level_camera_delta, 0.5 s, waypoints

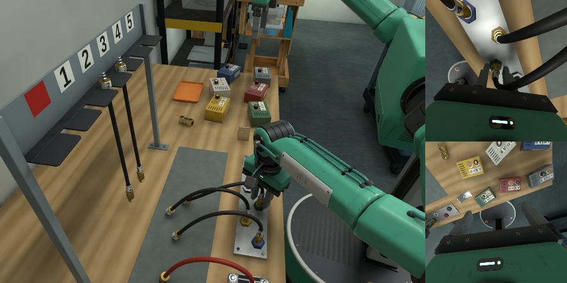R 172 335 1000, 0 100 0, 35 0 94, 110. L 150 606 486, 0 100 -1, -71 1 71, 30. Camera 1450, 2 64 76, 100 -4 0

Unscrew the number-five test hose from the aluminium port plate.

R500500499500500500500 L500500499500627499500
